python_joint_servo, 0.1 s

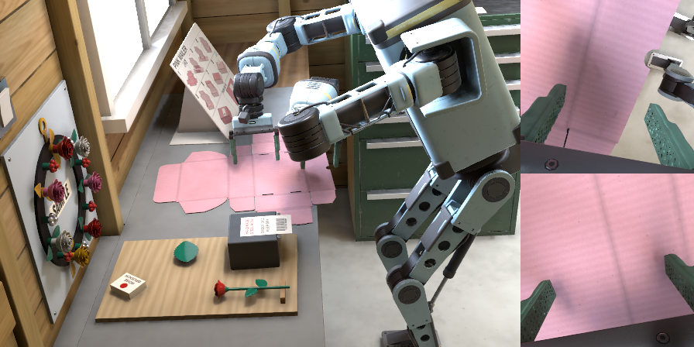R joints 99 25 -92 96 81 -70 -18, 482 -36 30, -1 25 -97, 100 -2 -1, 110. L joints 102 24 -100 131 66 -88 24, 311 60 47, 9 0 -100, -99 -8 -9, 80. Torso joints 425. Base. Camera 451 1675 920, 1 -88 -48, -100 3 -8
right.servo_j([1.737, 0.441, -1.603, 1.676, 1.406, -1.220, -0.313])
right.gripper.move(0.110)
left.servo_j([1.774, 0.414, -1.744, 2.290, 1.155, -1.543, 0.420])
left.gripper.move(0.080)
torso.move(0.425)
base.move(0.000, 0.000, 0.000)

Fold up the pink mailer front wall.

right.servo_j([1.705, 0.434, -1.612, 1.650, 1.385, -1.186, -0.362])
left.servo_j([1.734, 0.388, -1.815, 2.284, 1.027, -1.523, 0.393])
